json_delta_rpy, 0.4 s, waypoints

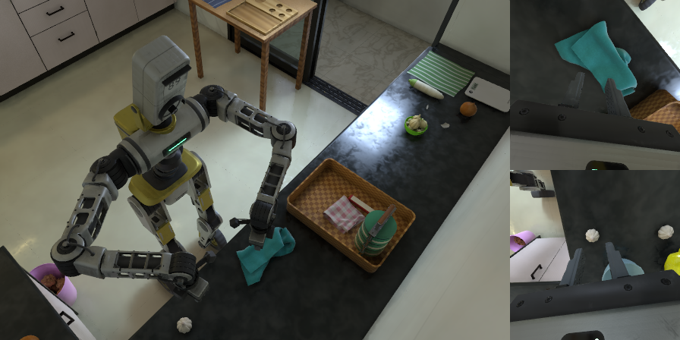R 469 -277 242, 0 0 -100, 98 19 0, 34. L 476 13 154, -1 0 -100, -46 89 1, 34. Base. Camera 841 -439 1386, -38 44 -81, 73 68 2

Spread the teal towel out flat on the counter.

{"right": {"position": {"x": 0.0, "y": 0.1, "z": 0.1}}, "left": {"position": {"x": 7.0, "y": -35.1, "z": -40.8}, "rotation": {"roll": -0.2, "pitch": -0.2, "yaw": -31.7}}, "base": {"forward": -0.1, "left": 0.0, "turn_left": 0.0}}
